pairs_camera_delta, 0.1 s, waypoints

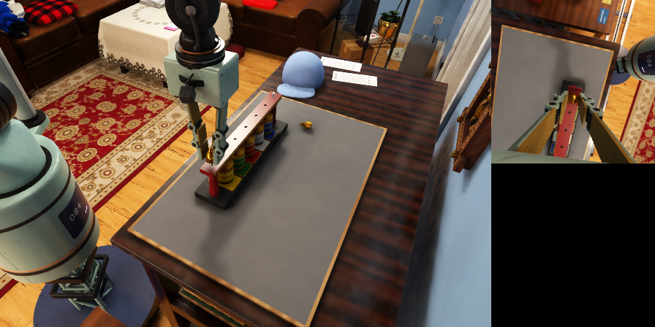R -83 -29 761, 0 70 71, -91 -30 29, 27. Camera 707, 0 -70 -71

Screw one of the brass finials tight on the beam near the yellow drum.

position x=+0 y=+3 z=+2 rotation rx=+0.0 ry=+0.1 rz=+0.1 grip=-8
